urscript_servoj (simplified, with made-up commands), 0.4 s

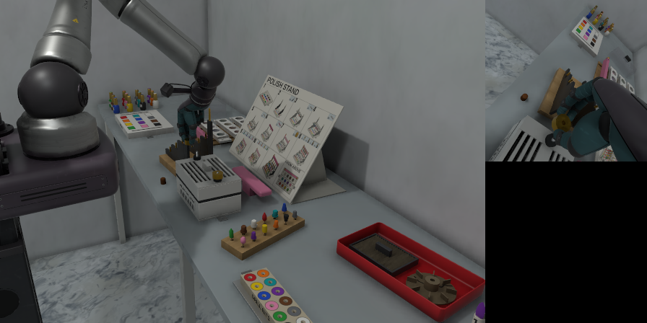R joints -61 54 -58 114 -85 -75 43, 412 218 161, 0 0 -100, 1 100 0, 19, tips 15 30 124, 24 63 125, 6 63 125, -10 42 56, -22 42 51. Torso joints 749. Base. Camera -23 -860 599, 45 80 -40, 87 -49 1
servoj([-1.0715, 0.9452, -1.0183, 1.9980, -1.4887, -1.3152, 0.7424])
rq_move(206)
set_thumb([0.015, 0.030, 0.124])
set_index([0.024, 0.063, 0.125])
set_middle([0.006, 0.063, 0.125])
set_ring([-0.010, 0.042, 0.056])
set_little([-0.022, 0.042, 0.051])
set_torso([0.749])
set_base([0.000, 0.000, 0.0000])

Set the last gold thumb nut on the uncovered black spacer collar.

servoj([-0.9792, 1.0198, -0.9973, 1.8898, -1.5557, -1.4123, 0.6366])
rq_move(245)
set_thumb([0.017, 0.051, 0.116])
set_index([0.022, 0.050, 0.121])
set_middle([0.005, 0.052, 0.120])
set_little([-0.021, 0.041, 0.051])
set_base([0.000, 0.000, -0.0001])
